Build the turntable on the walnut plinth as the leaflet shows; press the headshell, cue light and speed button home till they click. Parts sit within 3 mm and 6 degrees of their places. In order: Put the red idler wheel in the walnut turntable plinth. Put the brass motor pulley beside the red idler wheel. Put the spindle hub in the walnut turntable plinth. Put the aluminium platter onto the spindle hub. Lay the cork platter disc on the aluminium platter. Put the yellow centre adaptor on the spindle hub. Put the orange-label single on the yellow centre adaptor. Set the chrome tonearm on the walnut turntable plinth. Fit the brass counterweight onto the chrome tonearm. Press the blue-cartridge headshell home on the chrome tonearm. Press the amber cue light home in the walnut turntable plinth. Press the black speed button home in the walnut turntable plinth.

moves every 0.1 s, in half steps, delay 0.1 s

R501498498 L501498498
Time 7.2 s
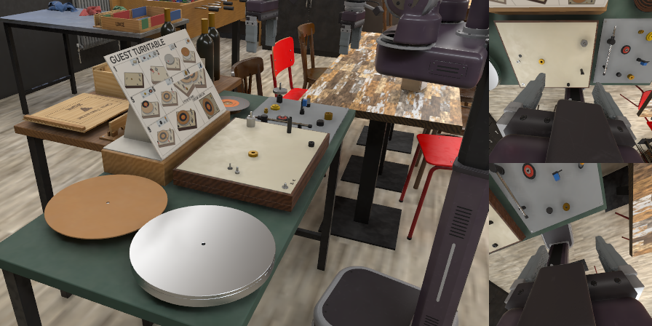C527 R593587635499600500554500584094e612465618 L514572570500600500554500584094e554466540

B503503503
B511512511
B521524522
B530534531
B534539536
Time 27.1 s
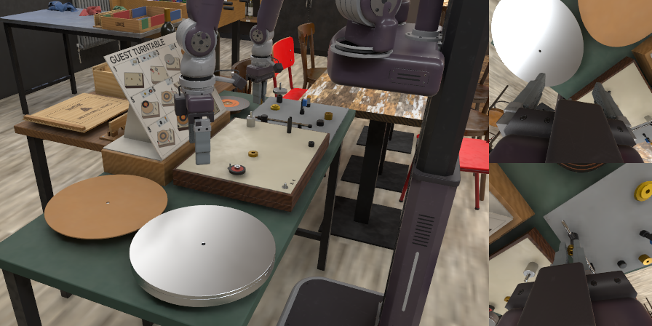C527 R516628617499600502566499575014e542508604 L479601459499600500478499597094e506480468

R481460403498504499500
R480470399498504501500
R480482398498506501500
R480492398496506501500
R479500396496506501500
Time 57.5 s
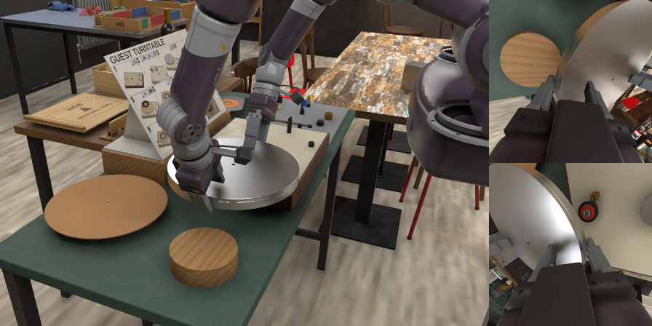C527 R510618506479585452533552579061e560514513 L488617451516587546532451581060e511506415

B506468500
B503484501
hold
B500499500
hold
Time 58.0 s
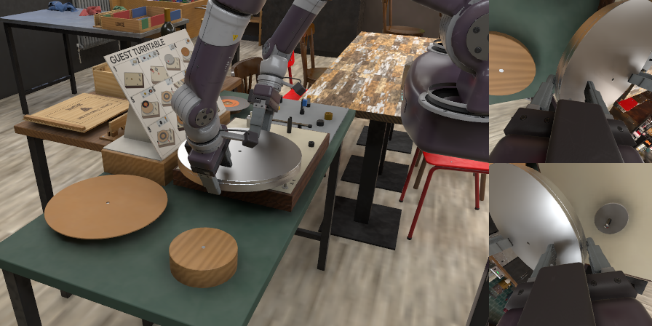C527 R512618516479586453533552579061e562514521 L490617461516587547532450581060e513506423

B500498500
B501498500
B501497500
B501496500
B501495500
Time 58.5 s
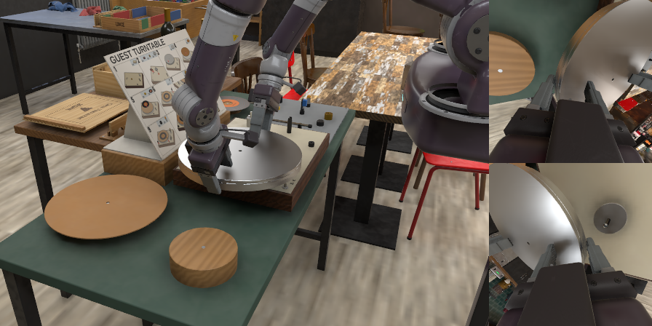C527 R512618517479586453533551579061e562514523 L490617462517587547532450581060e513506424

B501495500
B501495500
B501495500
B501494500
B501493500
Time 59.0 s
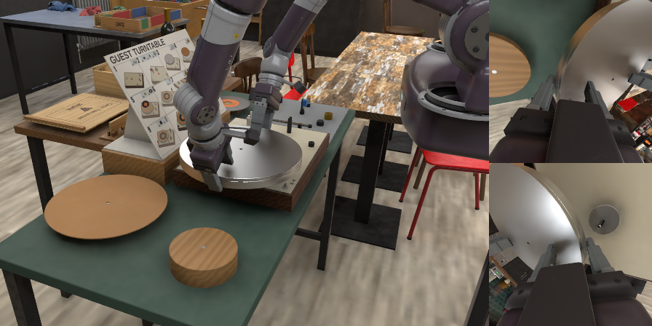C527 R512618520479586453533551579061e563514526 L491617465517587547532450581060e514506428

B501492500
B501492500
B502492500
B502491500
B502491500
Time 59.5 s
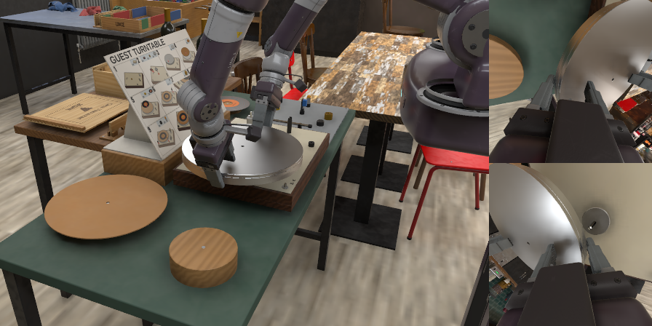C527 R513618524479586453533551579061e564514531 L492617469516587547532450581060e515506432

B502491500
B502490500
B502490500
B502490500
B502490500
